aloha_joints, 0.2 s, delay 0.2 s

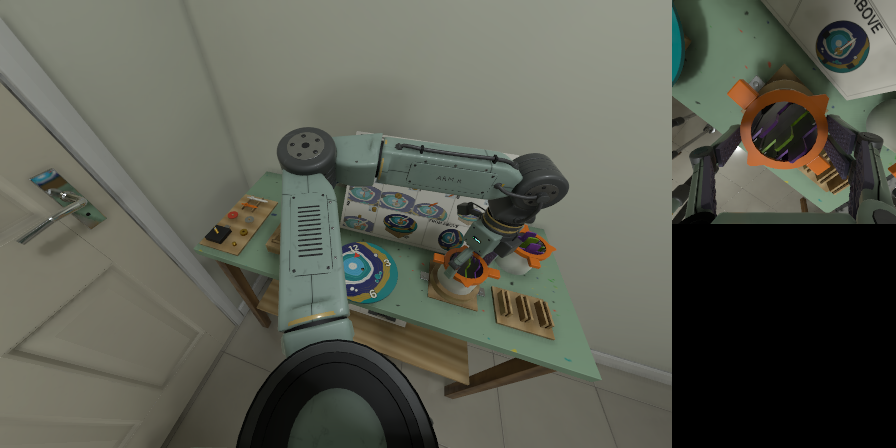R joints -14 105 85 115 -105 -88 52, 532 -309 97, 0 0 -100, 44 -90 0, 97. Torso joints 612. Base. Camera 235 1 560, 68 1 -74, 1 -100 0
[-0.247, 1.829, 1.481, 2.015, -1.841, -1.537, 0.906, 0.81, 0.612, 0.000, 0.000, 0.000]

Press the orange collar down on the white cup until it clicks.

[-0.247, 1.838, 1.497, 2.017, -1.843, -1.518, 0.908, 0.93, 0.611, 0.000, 0.000, 0.000]
